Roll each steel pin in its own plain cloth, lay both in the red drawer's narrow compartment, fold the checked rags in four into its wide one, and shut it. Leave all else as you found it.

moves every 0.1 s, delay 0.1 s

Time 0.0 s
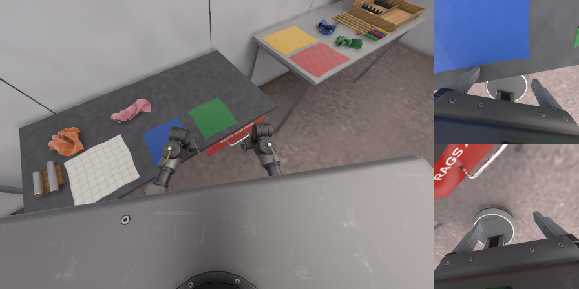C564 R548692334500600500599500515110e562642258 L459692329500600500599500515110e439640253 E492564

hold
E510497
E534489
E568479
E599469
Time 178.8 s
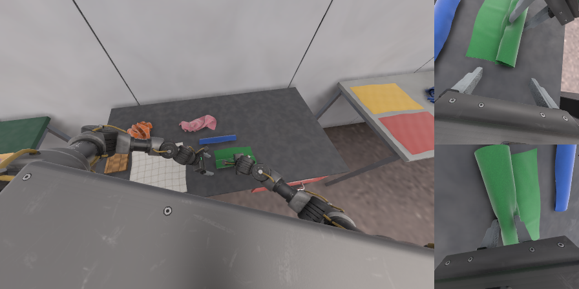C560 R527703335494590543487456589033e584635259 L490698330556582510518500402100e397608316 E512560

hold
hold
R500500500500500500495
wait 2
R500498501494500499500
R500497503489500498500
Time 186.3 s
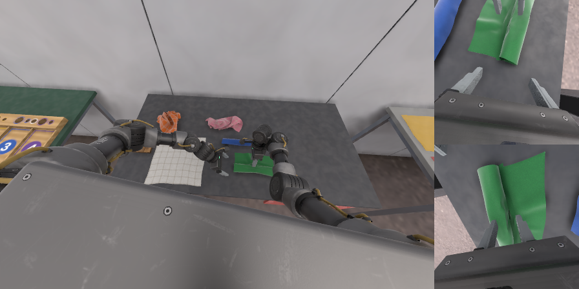C560 R552695332498596473508528596040e560627279 L514698328557582497495500400100e420610323 E512560

R506500496 L507499499500502500500
R504500497500501500500 L505500499
R503500499 L503500499
hold
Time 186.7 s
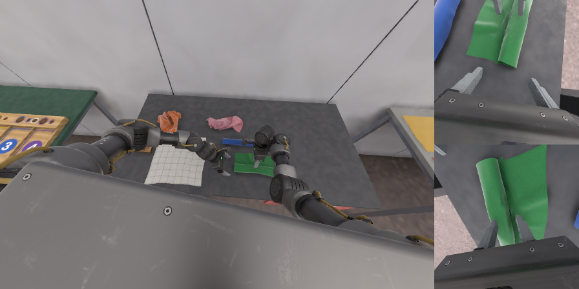C560 R554696331497596473509528596040e560628278 L517698328557582496493500400100e422610324 E512560

R501500500
hold
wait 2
R500500494506500499504
R499500489512500499508
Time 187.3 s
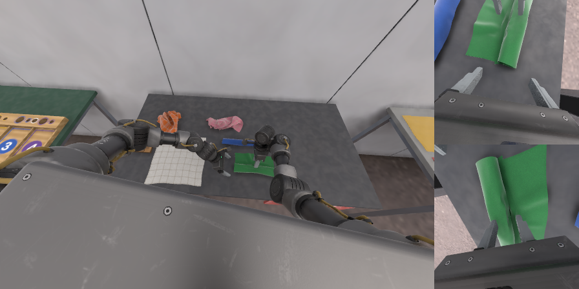C560 R554696331498596473509527596040e560629276 L517698328557582496493500400100e422610324 E512560

R499501485516500499500
R500500487517500498507
R501500489517500498500
R500500492517500498504
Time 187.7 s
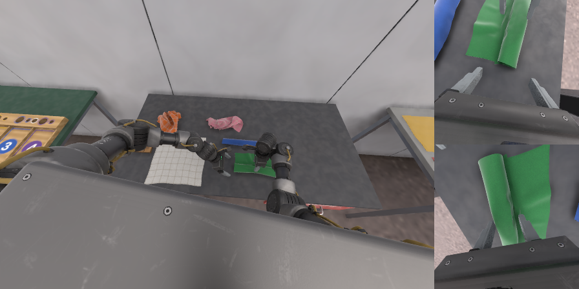C560 R554696326500600494510506599051e558637260 L517698328557582496493500400100e423610324 E512560

R500500494516500499500
R500499496516500499503
R500499499516500499500
R500500500516500499500
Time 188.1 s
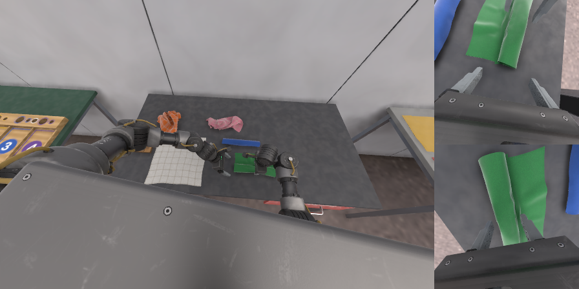C560 R554695324502599516510484598058e574641248 L517698328557582496493500400100e422610324 E512560

R500504501511499500500
R500508502506499501500
R500513504
R501515505502500500500
